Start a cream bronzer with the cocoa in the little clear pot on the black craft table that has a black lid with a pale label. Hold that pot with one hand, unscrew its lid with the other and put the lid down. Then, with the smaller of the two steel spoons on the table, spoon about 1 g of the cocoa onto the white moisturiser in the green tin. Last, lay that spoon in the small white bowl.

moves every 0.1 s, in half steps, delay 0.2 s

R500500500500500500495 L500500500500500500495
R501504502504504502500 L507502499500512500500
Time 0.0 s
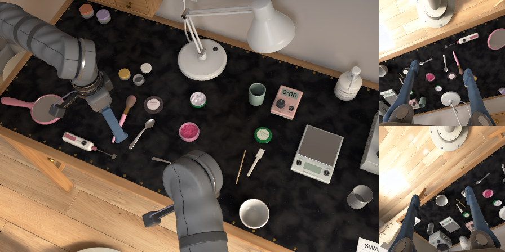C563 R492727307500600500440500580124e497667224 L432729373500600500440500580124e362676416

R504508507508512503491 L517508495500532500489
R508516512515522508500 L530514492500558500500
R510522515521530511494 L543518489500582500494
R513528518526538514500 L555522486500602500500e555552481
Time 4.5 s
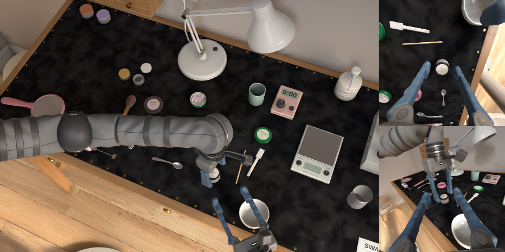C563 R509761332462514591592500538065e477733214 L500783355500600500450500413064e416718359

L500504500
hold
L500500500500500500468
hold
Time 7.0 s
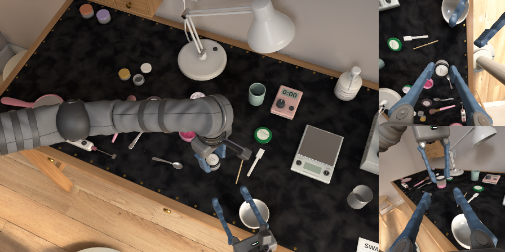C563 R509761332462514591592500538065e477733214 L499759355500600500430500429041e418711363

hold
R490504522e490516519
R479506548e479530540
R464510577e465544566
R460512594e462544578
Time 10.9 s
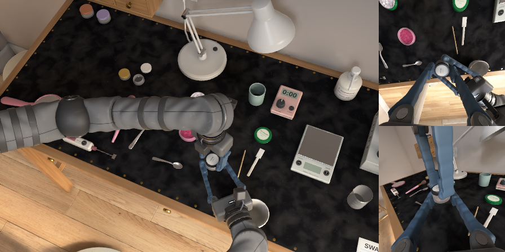C563 R498765359465514593594500535036e468742235 L499759355500600500581500441041e418709365

R501500502500518500500 L502500499500354500500
R501500502500520500500 L502500499500354500500
R501500502500522500500 L500500497500354500500
R501500502500522500500 L502500499500354500500
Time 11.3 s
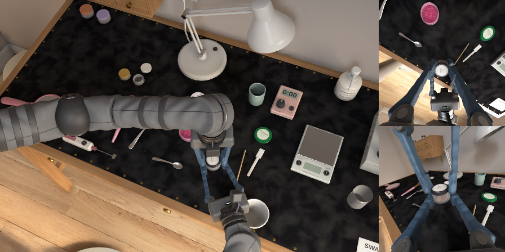C563 R499765359474514596597500526036e466745230 L499759355500600500597500523041e418708365

R501500502500524500500 L502500499499354498500
R501500502499524498500 L502500499499354498500
R501500502499524498500 L500500500500354500500
R501500502500524500500 L500500500500354500500
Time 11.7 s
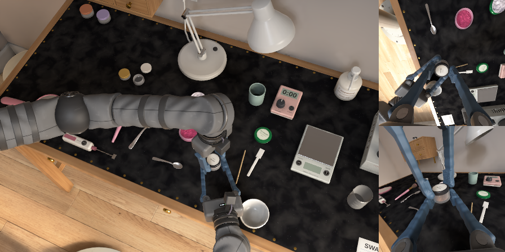C563 R499765359485514598599500515036e463747227 L499758355500600500562500578041e418707366

R501500502500524500500 L502500499500354500500
R501502502500524500500 L502500499502354499500
R503500500500524500500 L502498499502354499500
R503500500499524498500 L500498500500356500500
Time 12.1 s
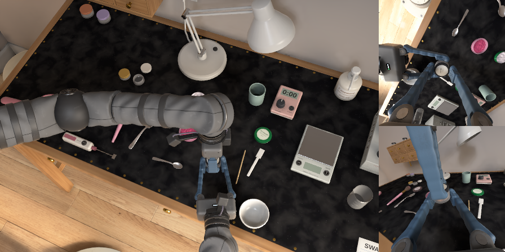C563 R500765359498514599600501502036e461749222 L499759355500600500490500600041e418706367

R502500499499522498500 L500498500500356500500
R502502499499520498500 L500500500500354500500
R502500499502516499500 L501500502500354500500
R500498500502514499500 L501498502500354500500
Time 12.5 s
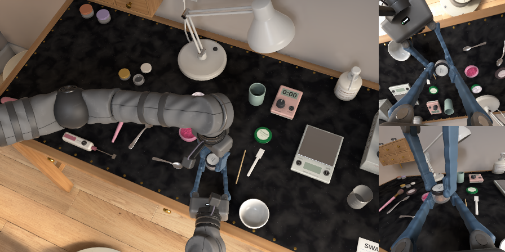C563 R500765359510515598599500489036e461749218 L499758355500600500424500565041e418705368

R500498500502510499500 L501498502500360500500
R500498500502508499500 L500498500500384500500
L500500500500414500500
R500500500500504500500 L500500500500438500500
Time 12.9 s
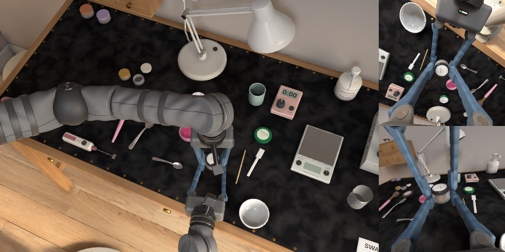C563 R500765359517514597598500482036e461749217 L499758355500600500400500495041e418703370

R500500500500504500500 L500498497500452500500e502470514
R500500500 L500498500500464500500e501448523
L500496500e503444524
L500494503
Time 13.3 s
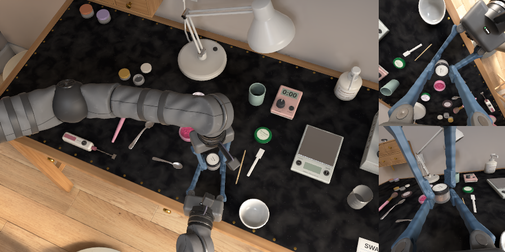C563 R500765359520514597598500480036e457752218 L500758355500600500409500459041e418699372

L500492503
L498492501
hold
hold
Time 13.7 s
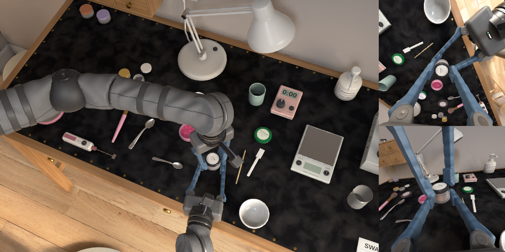C563 R500765359520514597598500480036e456752219 L499758355500600500411500455041e418694374

hold
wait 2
L500486500500502500500
L500474500500506500500
L500468500500514500500
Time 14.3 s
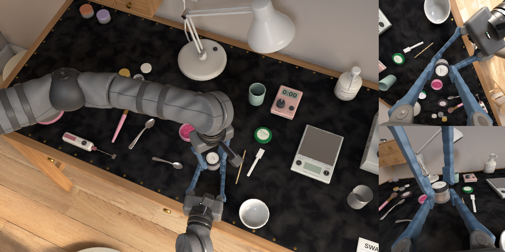C563 R500765359520514597598500480036e456752219 L499757355500600500411500455041e418694374

L497472503500524500500
L488480511500546500500
L475488520500568500500
L458494531500594500500
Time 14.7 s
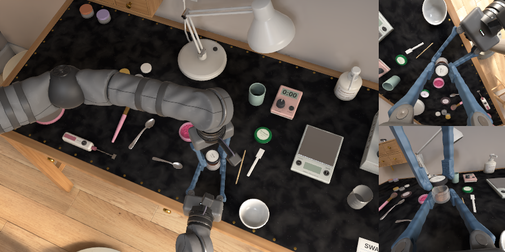C563 R500765359520514597598500480036e456752219 L499753355500600500407500462041e418692374

L448498538500612503500
L441498544500622503500
L438500547500626503500
L433506551500626500500
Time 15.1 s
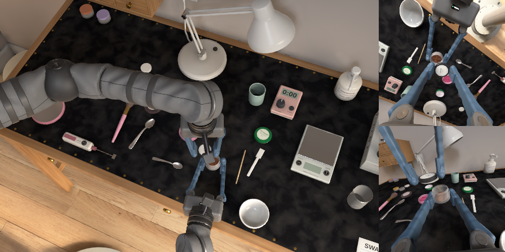C563 R500765359520514597598500480036e456752218 L492751361500600500402500518041e412695382

L430516554500624500500e435548550
L426530558500626500500e428558545
L420546560501628502500e422568542
L415562564501628502500e417574536
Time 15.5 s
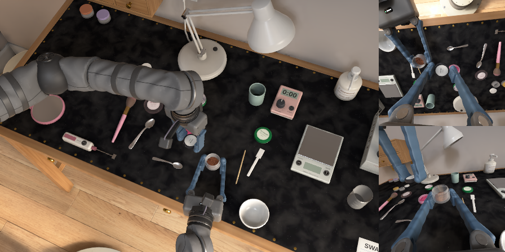C563 R500765359520514597598500480036e456752218 L482753369501600500433501575041e402701391

L415572564501626502500e413576529
L421580559501620502500e415578519
L430584554501612502500e423574509
L446584542501596502500e438568499
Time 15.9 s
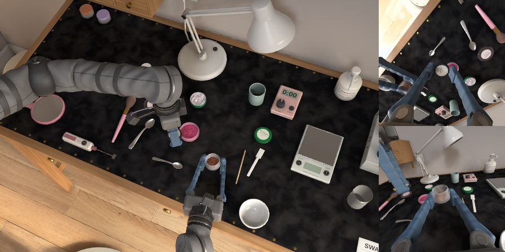C563 R500765359520514597598500480036e456752218 L471762377501600499486501599041e392710395

L461582532501582502500
L478584517500564500500
L488584508502550499500
L495574504502534499500
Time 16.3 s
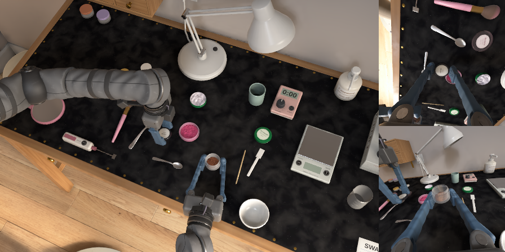C563 R500765359520514597598500480036e456752219 L463774383500600500536501593041e382721396

L497560500502522499500
L500542500
L500530500
L500520500
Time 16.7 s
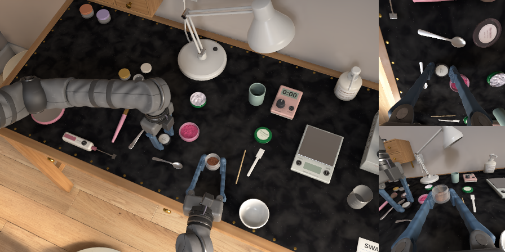C563 R500765359520514597598500480036e456752219 L462785384500600500553500585041e379727392

L500512500
hold
hold
L500502500
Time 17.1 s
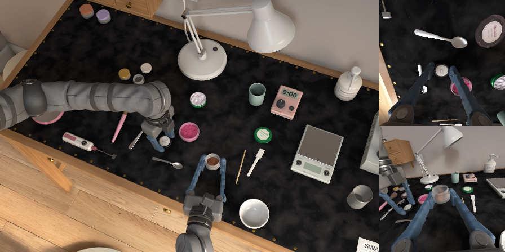C563 R500765359520514597598500480036e456752219 L462788384500600500554500584041e379729391

hold
hold
hold
hold
L500502500500500500511
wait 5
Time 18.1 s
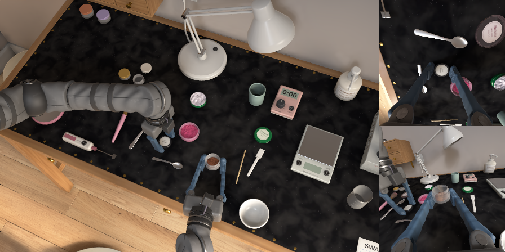C563 R500765359520514597598500480036e456752219 L462789384500600500554500584051e379729391

L499492498
L499472498
L500454500500502500500
L500446500
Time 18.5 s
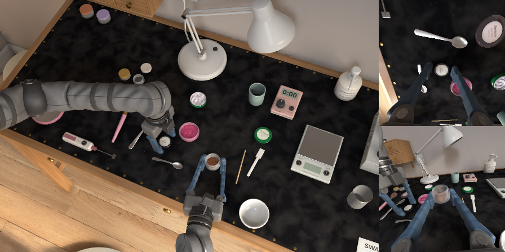C563 R500765359520514597598500480036e456752219 L461788384500600500554500584052e379729391

L502450499500512497496
L500460494498528494500e491496508
L502468490497550487493
L501476486497572481500
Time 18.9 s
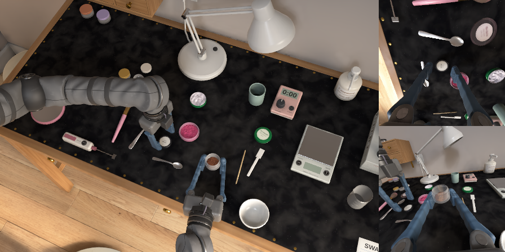C563 R500765359520514597598500480036e456752219 L462780384501600500558499581049e379726394

L503480482499594474500
L503482479502610469500
L503484476507622462495e441538496
L502486475514628458500e435540493
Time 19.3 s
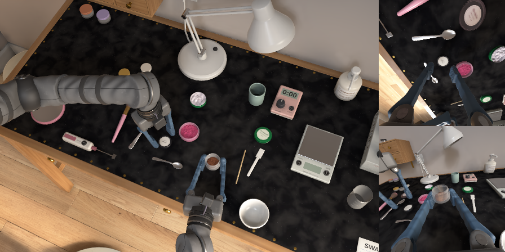C563 R500765359520514597598500480036e456752219 L462777382510599497583494556045e375728394

L502488475518628457497e434542489
L503490476524624455500
L501494477527616455500
L501498477530610455500
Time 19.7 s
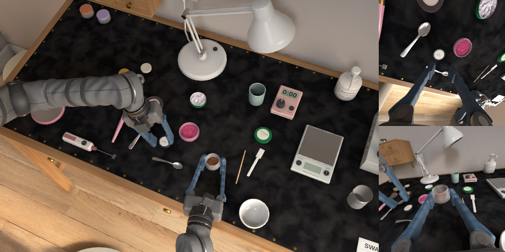C563 R500765359520514597598500480036e456752218 L462774377529595489594470485037e364735393

L500500476534606454495
L502504475538604453500e437530483
L500506473543604452500e437530480
L502508472546600449500
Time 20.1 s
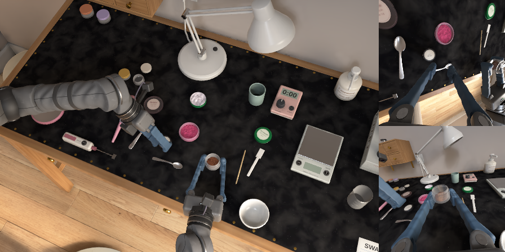C563 R500765359520514597598500480036e456752218 L462774374543589484561458433032e354739392

L501510477549596449495
L501510477550588451500
L501512483548578452500
L501514486545568458500e453516483
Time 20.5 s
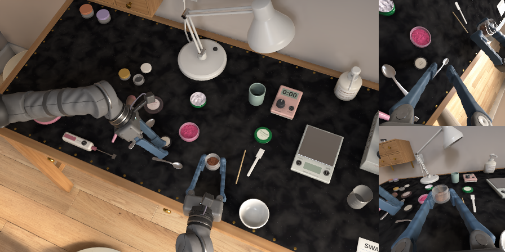C563 R500765359520514597598500480036e456752218 L463776370554581479514467407027e347742390

L502514490538554464500e461496505
L505514490529540472500e472456544
L505514493523530480497e487398591
L498512501515520487500e495386597
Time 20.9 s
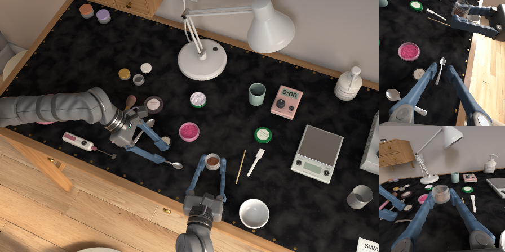C563 R500765359520514597598500480036e456752219 L463777368563574476475490404027e340744388

L494510505e497412572
hold
hold
hold
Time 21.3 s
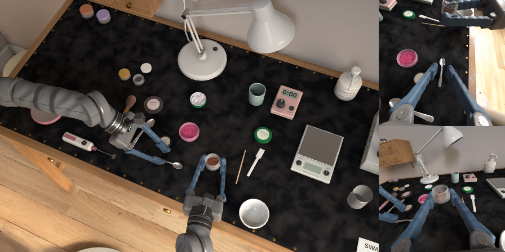C563 R500765359520514597598500480036e456752219 L463779368566571475465500406024e339730400

hold
hold
L509510495500498500497
L519520491500498500494
L525530486500496500500
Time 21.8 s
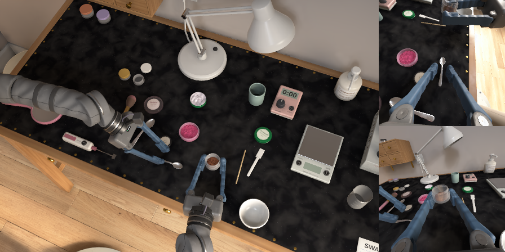C563 R500765359520514597598500480036e456752219 L463779368566571475464500407024e338728402

L528534486
L519530488
L513524494500498500500
L506518498
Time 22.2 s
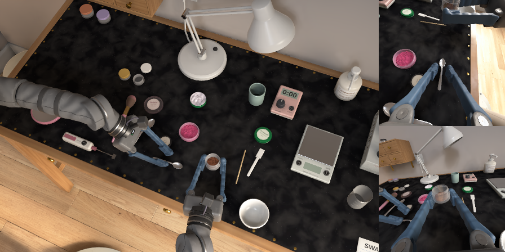C563 R500765359520514597598500480036e456752219 L466784366566571476466500406018e342732399

L502514499
L500510500
L500508500
hold
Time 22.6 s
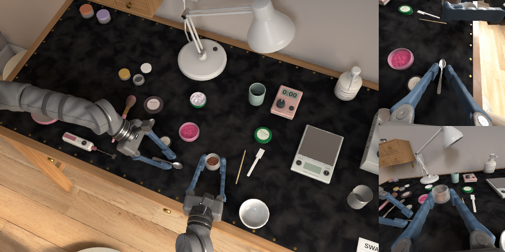C563 R500765359520514597598500480036e456752219 L467786366567571476466500406018e343733398

hold
L500504500500500500491
L500504500500500500491
L500504500500500500491
hold
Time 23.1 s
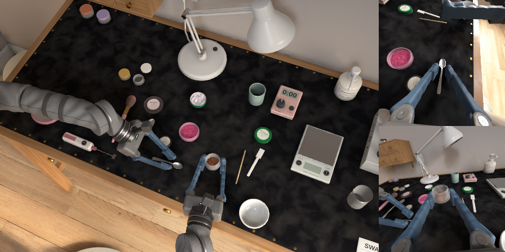C563 R500765359520514597598500480036e456752219 L467787366567571476466500406018e343733398

L500502500500500500491
hold
hold
hold
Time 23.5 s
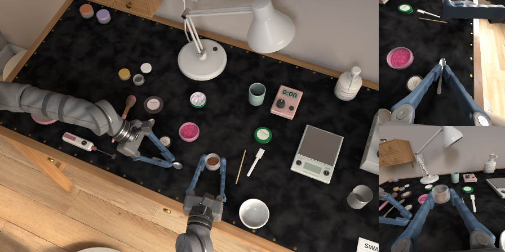C563 R500765359520514597598500480036e456752219 L467787366567571476466500406003e342733398

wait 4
R495500510494496484500 L500474500
R490500522487492467500 L500446500
R486498539476488446500 L500418506
R481500551469484429500 L496406511500498503500
R479498558464478417500 L493402525501496504500
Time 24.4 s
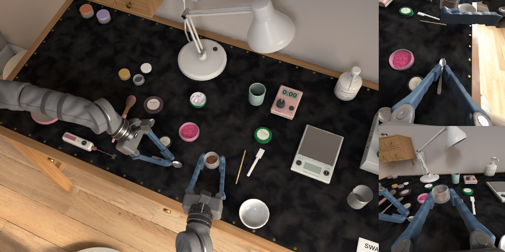C563 R499765361519516597598490482036e456752219 L467783366567570476466500406003e342732399

R476498564460474410500 L488398537502496509500
R476500564460470410500e542468559 L484400551504494510500e499442535
R476498561463470413500e546460558 L483402560502492511500
R481498551469472426500 L485414561503492513500
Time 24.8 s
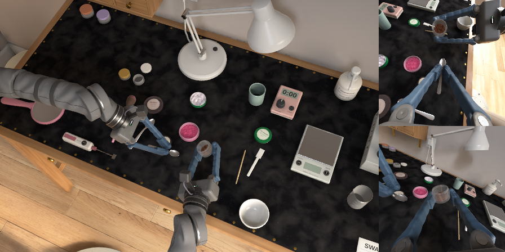C563 R496765370517526595586448498036e457752228 L466768369566572478468500405003e343725404

R485498540475476442500 L492426558503490513500
R491500526484484464500 L504452547505492514500
L521476532503490513500
L545504511503492513500
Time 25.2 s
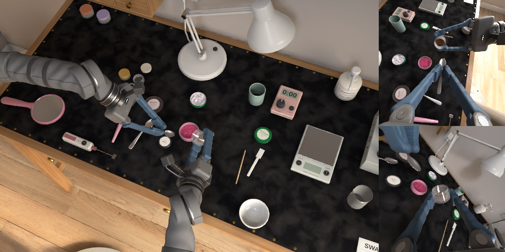C563 R493765378516535592558421519036e464746236 L464755378562577482473500404003e343716409

L560522495502492511500
R500500500499500498500 L552524489
L532518491
hold
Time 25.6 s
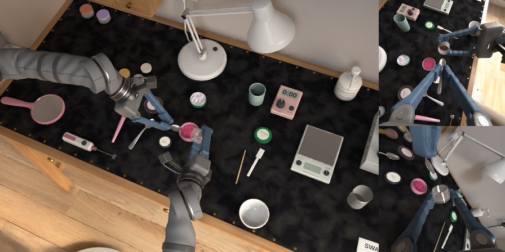C563 R493765379516536592554419523036e465744237 L470755380557581486476499403003e351714409

hold
hold
hold
hold
Le502486506
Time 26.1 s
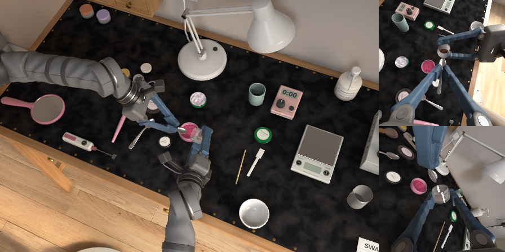C563 R493765379516536592553419523036e465744237 L473757380556582487478500403003e356716408

Le502462517
Le503438527
L501498502e504422531
L501498502500500500500e507416529
Le508414527
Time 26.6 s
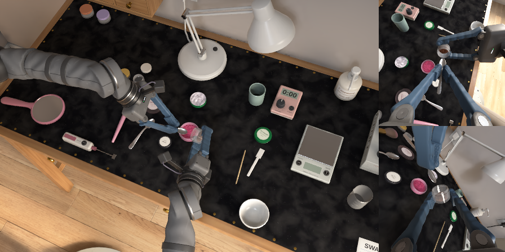C563 R493765379516536592553419523036e465744237 L473757379556582487478500403003e356709411

L498500501e510414523
L498500501e512416519
Le515416514
Le518416511
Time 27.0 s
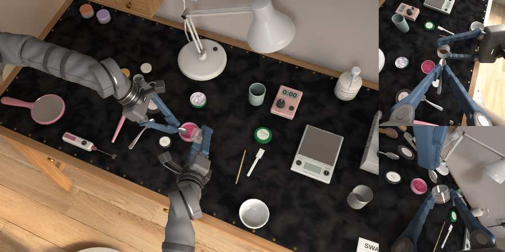C563 R493765379516536592553419523036e465744237 L473757379556582487478500403003e357699414

Le519416507
Le522416504
Le526416499
Le529414496
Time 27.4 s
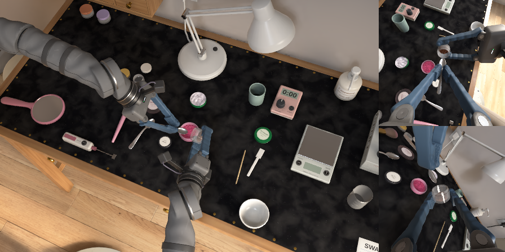C563 R493765379516536592553419523036e465744237 L473757380557581487478500403003e360686416

Le532412491
L505500503503500513500e555414481
L514502504507500532500e587418466
L524502503510500545500e614426450
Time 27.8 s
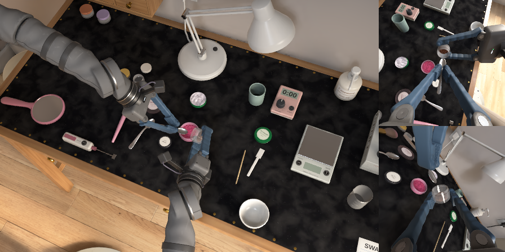C563 R493765379516536592553419523036e465744237 L473757379557581487478500403003e364674415

L528502499511498549500e620438442
L529502496510500539500e603460447
L526504493507500526500
L524508494
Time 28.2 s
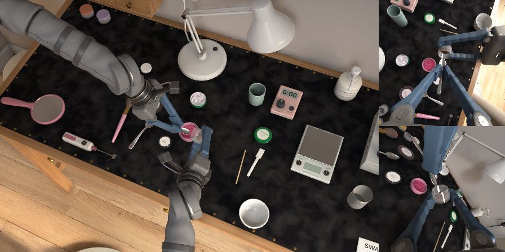C563 R493765379516536592553419523036e465744237 L477757380539592491478500402003e382661408

L522510494
L520512496
L517510495
L513508497
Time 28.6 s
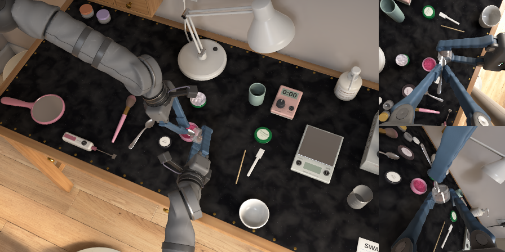C563 R493765379516536592553419523036e465744237 L480758379531595493478500403003e387660404

L509506498500500497500
L506502500498500491500
L503502500497500481500
L501500502495500473500
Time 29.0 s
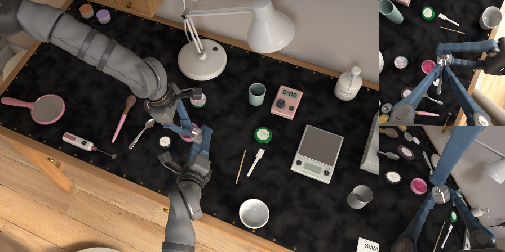C563 R493765379516536592553419523036e465744237 L482760379531595493478500403003e389662403

L501500502492500467500
L501500502491500465500
L502498499492500467500e447522528
L502498499492500470500e455522524
